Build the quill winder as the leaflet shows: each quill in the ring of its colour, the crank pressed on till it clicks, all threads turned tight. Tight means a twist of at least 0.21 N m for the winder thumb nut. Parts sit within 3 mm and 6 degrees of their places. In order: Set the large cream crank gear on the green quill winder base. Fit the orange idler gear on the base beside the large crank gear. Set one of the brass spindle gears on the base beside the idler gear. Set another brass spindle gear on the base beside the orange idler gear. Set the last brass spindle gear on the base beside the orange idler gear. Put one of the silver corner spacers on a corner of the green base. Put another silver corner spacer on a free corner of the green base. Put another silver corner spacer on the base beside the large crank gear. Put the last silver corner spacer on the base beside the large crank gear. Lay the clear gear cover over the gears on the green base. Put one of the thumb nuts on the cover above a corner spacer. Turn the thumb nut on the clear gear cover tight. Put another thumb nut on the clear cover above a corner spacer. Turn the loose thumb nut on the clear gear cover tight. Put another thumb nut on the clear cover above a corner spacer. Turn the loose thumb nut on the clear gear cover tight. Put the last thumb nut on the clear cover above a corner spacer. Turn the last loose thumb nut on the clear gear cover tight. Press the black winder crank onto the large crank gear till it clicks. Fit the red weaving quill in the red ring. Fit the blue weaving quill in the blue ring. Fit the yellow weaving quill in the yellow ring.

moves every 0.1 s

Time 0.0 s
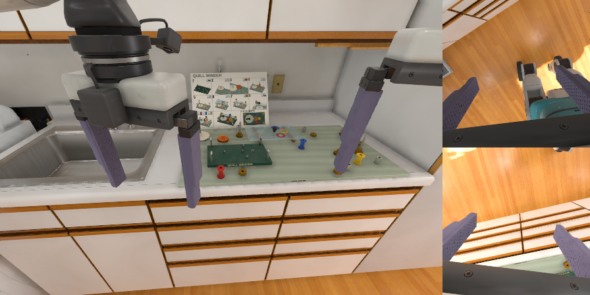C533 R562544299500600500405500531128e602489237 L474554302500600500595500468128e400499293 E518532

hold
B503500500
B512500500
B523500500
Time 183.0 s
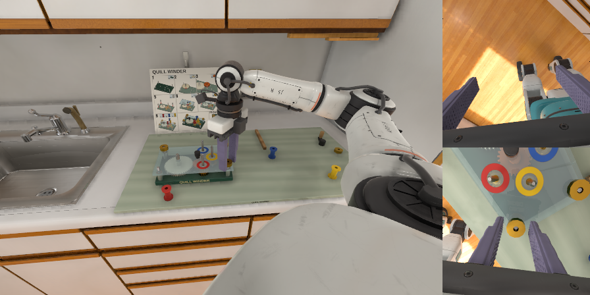C535 R506594361500600500551500586042e577541341 L422554230500600500563500577128e404498158 E449535

R500500500500448500500
R500500500500449500500
R500500500500449500500
R500500500500448500500e500497500 Le501500500
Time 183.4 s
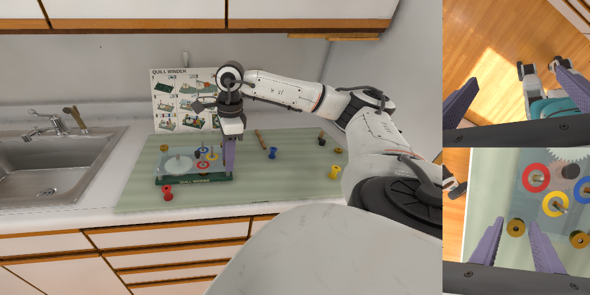C535 R506594361500600500475500597042e577542341 L422554230500600500563500577128e404498158 E449535

R500500500500448500500
R500499501500449500500
R500500500499460500500
R500500500500481500500
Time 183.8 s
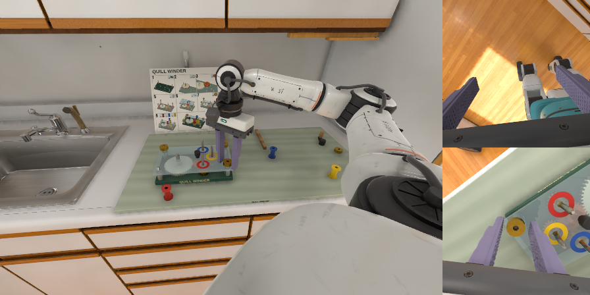C535 R506594361500600500421500561042e577541341 L422554231500600500563500577128e405498158 E449535

hold
hold
hold
R500501500500500499460
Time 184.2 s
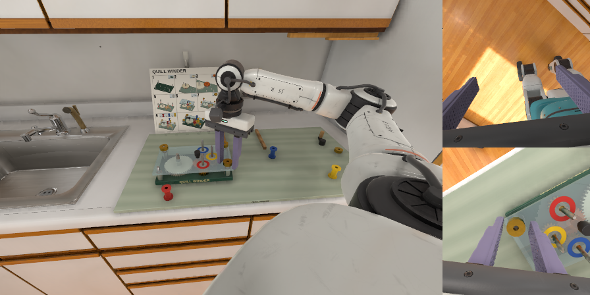C535 R506594361500600500415500553042e578541341 L422554230500600500563500577128e405498158 E449535

R500500500500500499460
R500500500500500500460
R500500500500500501470
hold
hold
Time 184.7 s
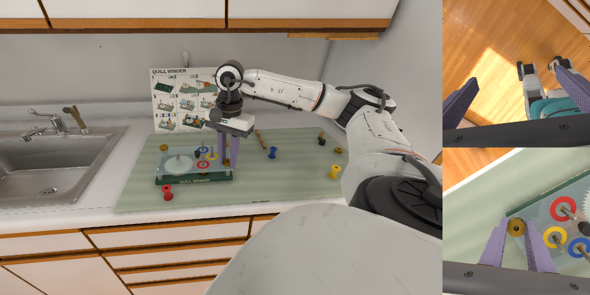C535 R506594361500600500415500553027e577541341 L422554230500600500563500577128e405498158 E449535

R500500500500512500500
R500500500500533500500
R499500500500548500500
R499500500500552500500
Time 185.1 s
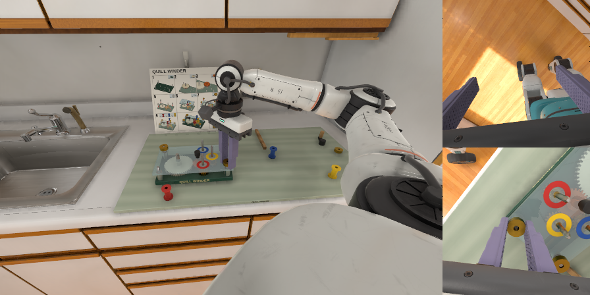C535 R506594361500600500445500584027e577541341 L422554230500600500563500577128e404498158 E449535

R499500500500553500500
R499500501500553500500
R499500501500553500500
R499500501500553500500
